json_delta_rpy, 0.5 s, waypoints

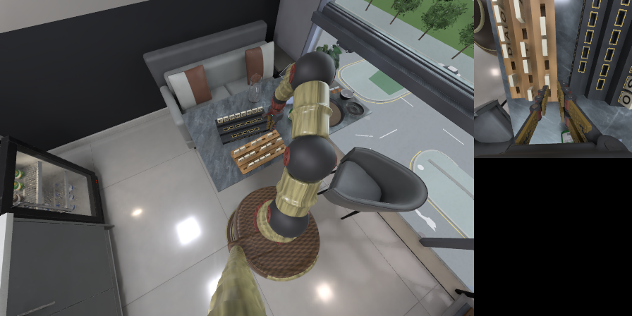R 583 -251 136, 0 0 -100, 98 19 0, 19. Base. Camera 37 169 1017, 41 -13 -90, -31 -95 0

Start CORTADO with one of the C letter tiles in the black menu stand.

{"arm": {"position": {"x": -14.5, "y": 0.6, "z": -12.0}, "rotation": {"roll": 0.0, "pitch": 0.3, "yaw": 0.2}}, "base": {"forward": 0.2, "left": 0.0, "turn_left": 0.0}}
